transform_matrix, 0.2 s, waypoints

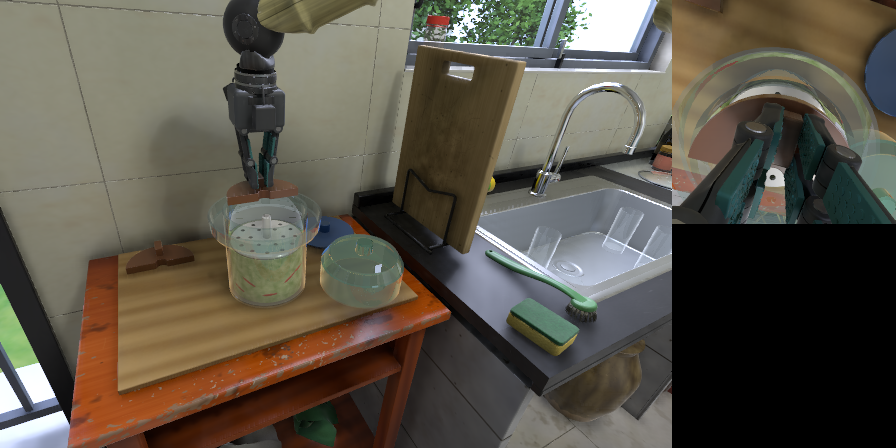R 754 -251 208, 4 -3 -100, -35 -94 1, 14. Camera 253 117 463, 56 -66 -50, -74 -67 7
matrix: 0.935 -0.351 0.045 0.754 -0.350 -0.936 -0.026 -0.251 0.051 0.009 -0.999 0.208; gripper: 0.014

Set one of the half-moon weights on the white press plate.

matrix: 0.935 -0.351 0.045 0.754 -0.350 -0.936 -0.025 -0.251 0.051 0.008 -0.999 0.198; gripper: 0.000
